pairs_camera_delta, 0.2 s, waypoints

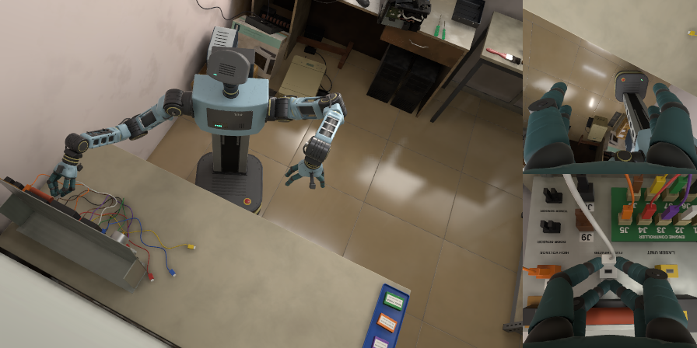R -827 78 1561, -40 91 8, 91 41 -12, 10, tips 19 -15 129, 19 12 130, -19 4 130, -19 -4 129. L 164 22 1437, -8 46 89, -100 -5 -7, 112, tips 19 66 131, 19 -66 131, -19 -66 131, -19 66 131. Base. Camera 1730, 8 -46 -89

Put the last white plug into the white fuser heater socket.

R: position x=-8 y=+11 z=-6 rotation rx=-0.5 ry=+0.3 rz=+0.8 grip=-10 thumb thumb_x=+0 thumb_y=+35 thumb_z=-24 index index_x=+0 index_y=-48 index_z=-49 middle middle_x=+0 middle_y=-44 middle_z=-50 ring ring_x=+0 ring_y=+44 ring_z=-49 | L: position x=+1 y=+0 z=+0 rotation rx=+0.0 ry=-0.1 rz=+0.0 | base forward=+0 left=+0 turn_left=+0.0
